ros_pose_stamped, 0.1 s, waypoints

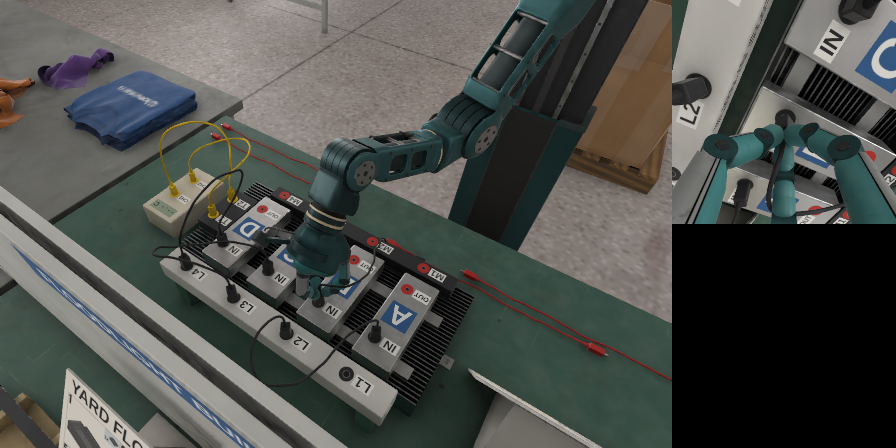R 585 -147 152, 1 0 -100, -100 2 -1, 4, tips 0 -9 153, 8 5 153, -11 6 154. Base. Camera 911 99 769, -56 -37 -74, -57 82 3
pose: {position: {x: 0.5850, y: -0.1471, z: 0.1518}, orientation: {x: -0.701, y: 0.713, z: -0.003, w: 0.001}}
gripper: {position: 0.0040}
thumb: {thumb_x: 0.0000, thumb_y: -0.0095, thumb_z: 0.1530}
index: {index_x: 0.0079, index_y: 0.0045, index_z: 0.1529}
middle: {middle_x: -0.0107, middle_y: 0.0062, middle_z: 0.1538}
base: {forward: 0.0000, left: 0.0000, turn_left: 0.000}

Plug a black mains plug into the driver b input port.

pose: {position: {x: 0.5851, y: -0.1484, z: 0.1445}, orientation: {x: -0.701, y: 0.713, z: -0.001, w: -0.002}}
gripper: {position: 0.0088}
thumb: {thumb_x: 0.0000, thumb_y: 0.0080, thumb_z: 0.1431}
index: {index_x: -0.0136, index_y: -0.0080, index_z: 0.1374}
middle: {middle_x: 0.0128, middle_y: -0.0073, middle_z: 0.1373}
base: {forward: 0.0000, left: 0.0000, turn_left: -0.001}
